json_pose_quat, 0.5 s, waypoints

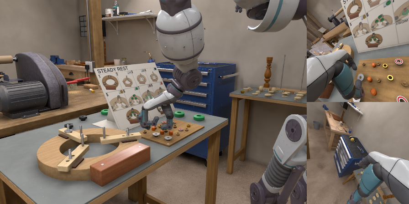R 599 53 573, 0 0 -100, 100 0 0, 119, tips 21 -14 152, 30 130 154, 6 130 155. L 0 609 37, 0 0 -100, -16 -99 0, 23, tips 24 -28 133, 25 -89 136, 9 -54 93. Base. Camera -887 663 373, 97 -5 -24, -5 -100 0
{"right": {"position": [0.599, 0.053, 0.573], "rotation": [0.001, 0.707, 0.707, 0.001], "gripper": 0.119, "thumb": [0.021, -0.014, 0.152], "index": [0.030, 0.130, 0.154], "middle": [0.006, 0.130, 0.155]}, "left": {"position": [0.000, 0.609, 0.037], "rotation": [0.000, -0.997, 0.082, 0.001], "gripper": 0.023, "thumb": [0.024, -0.028, 0.133], "index": [0.025, -0.089, 0.136], "middle": [0.009, -0.054, 0.093]}, "base": [0.000, 0.000, 0.000]}

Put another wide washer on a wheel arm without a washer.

{"left": {"position": [0.002, 0.610, 0.013]}}
